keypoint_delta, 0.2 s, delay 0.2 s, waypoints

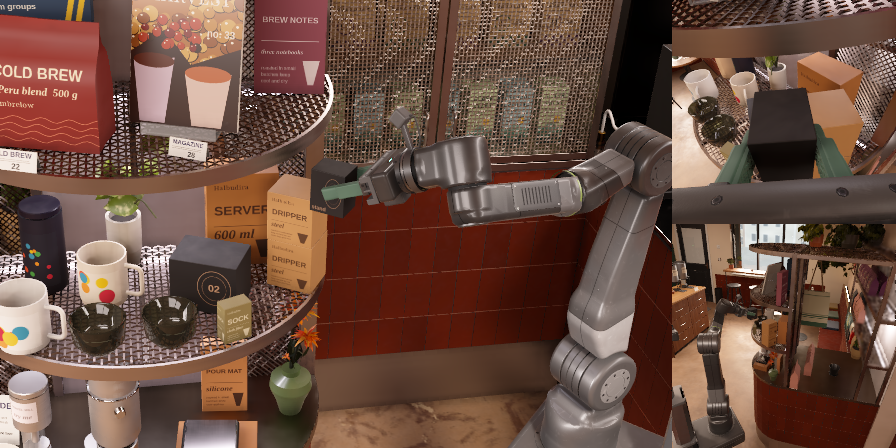R 38 774 1477, -82 42 38, 42 0 91, 49. Camera 2292, 2 50 87, 100 -4 0

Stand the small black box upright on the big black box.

R426561498501499503496499495
